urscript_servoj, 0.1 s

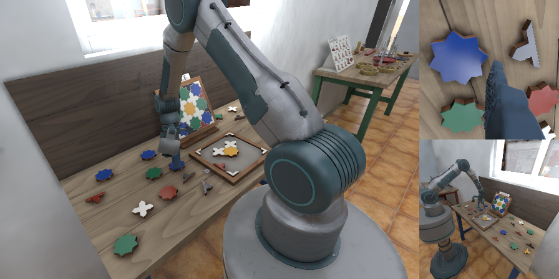R joints -14 48 101 7 41 -72, 523 140 43, -19 3 -98, -97 17 19, 77. Torso joints 245. Base. Camera -172 272 611, 78 -31 -55, -40 -92 -4
servoj([-0.2388, 0.8429, 1.7687, 0.1216, 0.7088, -1.2526])
rq_move(35)
set_torso([0.245])
set_base([0.000, 0.000, 0.0000])

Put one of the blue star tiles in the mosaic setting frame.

servoj([-0.2387, 0.8712, 1.7631, 0.1248, 0.6856, -1.2569])
